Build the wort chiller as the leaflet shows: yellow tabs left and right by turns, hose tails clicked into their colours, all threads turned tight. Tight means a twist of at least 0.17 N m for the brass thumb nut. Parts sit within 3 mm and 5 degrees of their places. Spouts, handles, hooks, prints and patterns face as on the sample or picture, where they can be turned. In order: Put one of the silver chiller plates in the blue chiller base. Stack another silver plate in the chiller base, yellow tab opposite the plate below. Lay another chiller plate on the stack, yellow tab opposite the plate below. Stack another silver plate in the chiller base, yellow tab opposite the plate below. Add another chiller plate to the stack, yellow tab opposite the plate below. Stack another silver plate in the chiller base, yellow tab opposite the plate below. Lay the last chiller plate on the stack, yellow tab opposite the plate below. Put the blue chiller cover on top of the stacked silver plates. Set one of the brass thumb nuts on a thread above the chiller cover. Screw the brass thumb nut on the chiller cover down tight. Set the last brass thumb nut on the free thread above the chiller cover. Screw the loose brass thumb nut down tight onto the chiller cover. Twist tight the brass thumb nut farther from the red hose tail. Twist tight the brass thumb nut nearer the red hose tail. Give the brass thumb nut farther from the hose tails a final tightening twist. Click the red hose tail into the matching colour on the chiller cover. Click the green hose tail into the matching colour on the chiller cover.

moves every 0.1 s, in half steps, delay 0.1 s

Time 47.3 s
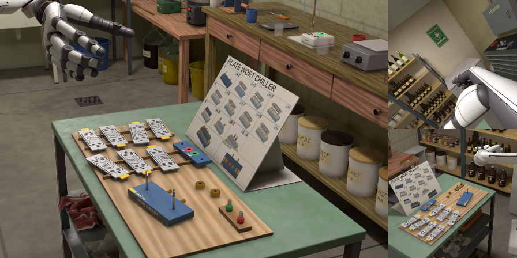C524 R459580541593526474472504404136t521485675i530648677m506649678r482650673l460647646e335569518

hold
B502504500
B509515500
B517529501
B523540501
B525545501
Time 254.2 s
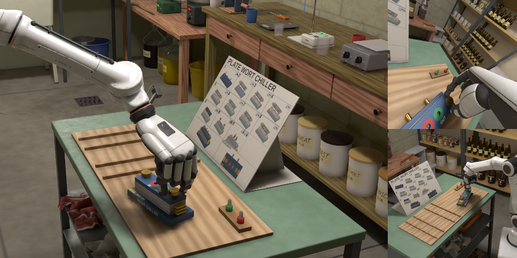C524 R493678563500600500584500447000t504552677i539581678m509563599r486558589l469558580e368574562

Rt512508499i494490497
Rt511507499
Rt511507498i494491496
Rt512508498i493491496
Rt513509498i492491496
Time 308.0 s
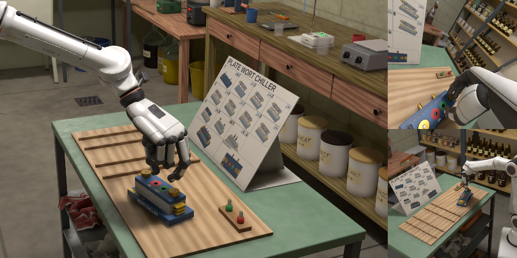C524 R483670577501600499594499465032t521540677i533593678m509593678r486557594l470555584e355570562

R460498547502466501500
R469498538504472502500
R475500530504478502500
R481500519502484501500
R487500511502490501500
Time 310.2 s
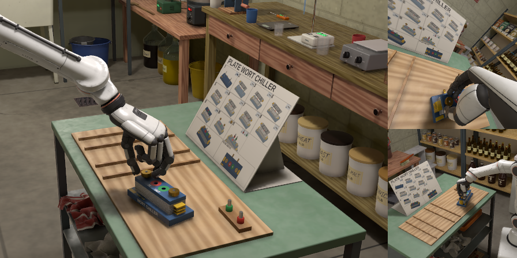C524 R474677588500600500600500491032t521540677i533593678m509593678r486557594l470555584e351570561

Rt500503500i500498500m500497500
Rt500505500i500496500m500495500
Rt500505500i500496500m500495500
Rt500504500i500496500m500495500
Rt500499500i500496500m500495500
Ri500496500m500495500
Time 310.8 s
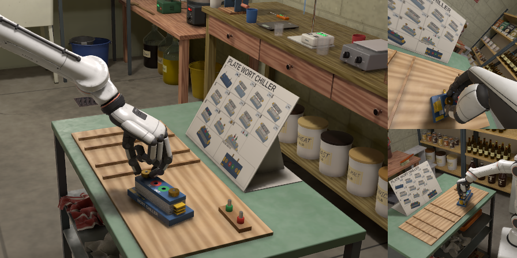C524 R474677588500600500600500491022t521543677i534586678m509585679r486557594l470555584e351569561

Ri500495500m500500499
Rt501515496i499495498m500494497r500500498l500500499
Rt503529491i498489496m499487494r500500496l501500496
Rt503533488i497486494m499485493r500500496
Rt503526492i498488496m499488495r500500496l501501496
Rt503527491i498487495m500487494r500500496l501501496
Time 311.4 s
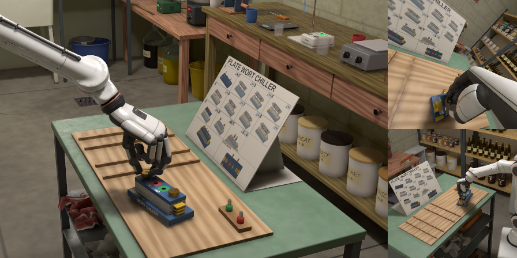C524 R474677588500600500600500491016t521547676i533585678m508584677r486557590l470556580e351569561

Rt503525492r500500496
Rt503528490i498486495m499486494r500501496l500501497
Rt503532488i497484495m499484493r500501496l500501497
Rt503536486i497483494m499483492r499501496l500501497
Rr499501496l500501497
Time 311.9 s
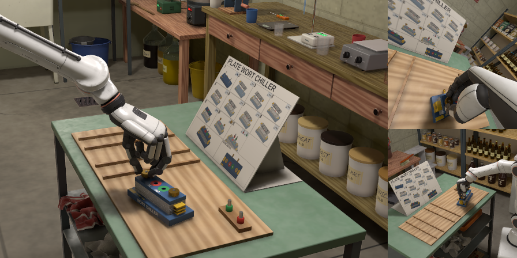C524 R474677588500600500600500491015t521548676i534585678m509584677r486558583l470558575e351569561

hold
R500502500500510500500r500502498l500501498
R500502500500522500500
R498502499498528499500t504533487i497484494r500502499l500501499
R498502499499530497500t504528489i497487495m499485493r499502499
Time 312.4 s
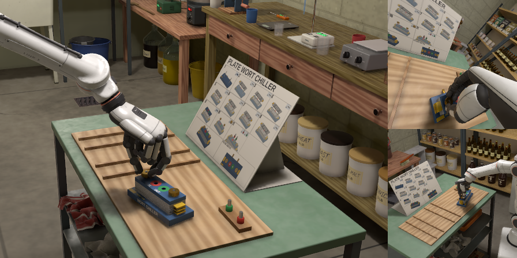C524 R474677588500600500597500478015t519548676i534584677m509584678r486560580l469559572e352570562

R499502497499528497500t505523492i498490496m499487494r499501500l501500501
R499504497498528499500t506517495i498494498m499489495r500500502l501499502
R498508499499528502500t504511496m499492496l501499503
R497508501499530502500
R496508500499530502500t505513496i499498499m499491496r500500501
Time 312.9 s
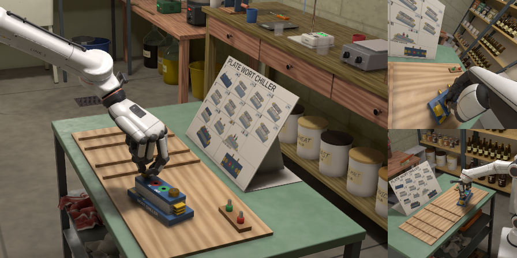C524 R474676588501600501587499451004t516555673i532578675m509583677r486560582l469558575e355570564

R496508498497530501500t506514495i499497499
R496508498499530502500t507515495m499489495
R496508498499530502500t508516495
R496508498499530502500t509517494i499496499m500489495
R496508498499528502500t509517494
